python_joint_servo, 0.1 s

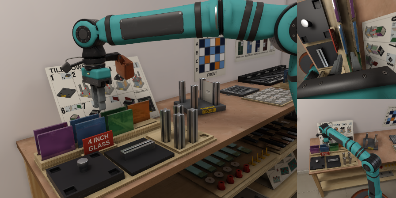R joints -47 12 81 -1 87 126, 550 525 152, 0 -1 -100, 98 20 0, 26. Base. Camera -189 708 371, 87 -42 -27, -45 -89 -5
arm.servo_j([-0.824, 0.205, 1.418, -0.009, 1.522, 2.191])
arm.gripper.move(0.026)
base.move(0.000, 0.000, 0.000)

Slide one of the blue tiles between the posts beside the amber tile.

arm.servo_j([-0.861, 0.241, 1.392, 0.000, 1.510, 2.234])
